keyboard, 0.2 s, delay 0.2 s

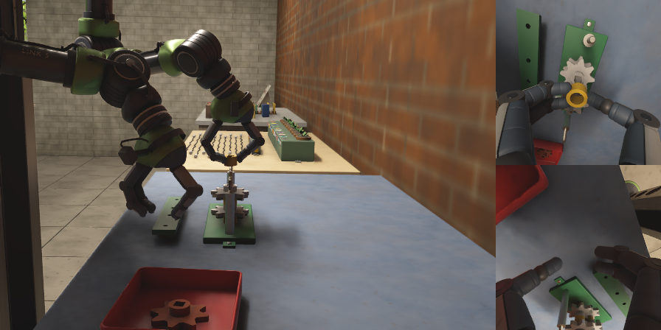R -138 242 804, 0 100 0, -89 0 45, 42, tips 0 -30 129, 12 29 131, -12 29 131. L -31 192 1043, 0 100 0, 99 0 17, 18, tips 0 18 128, 12 -17 130, -12 -18 130. Base. Camera 320, 0 18 98, 100 -2 0

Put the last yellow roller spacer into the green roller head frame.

R> f1 L> x15
